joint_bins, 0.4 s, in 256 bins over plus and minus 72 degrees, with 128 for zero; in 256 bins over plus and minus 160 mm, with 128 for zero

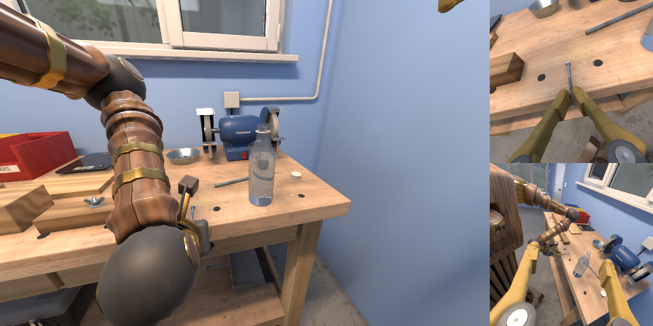R joints 137 20 25 86 43 -77 63, 466 -46 378, -30 91 -27, 95 31 0, 100. L joints 80 33 42 136 26 117 164, 327 287 11, 58 58 -57, 71 -70 0, 4. Torso joints 471. Camera 169 49 271, 78 49 -39, 53 -85 -1

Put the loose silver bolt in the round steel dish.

128 128 128 128 128 128 128 255 127 127 128 128 128 128 128 0 128
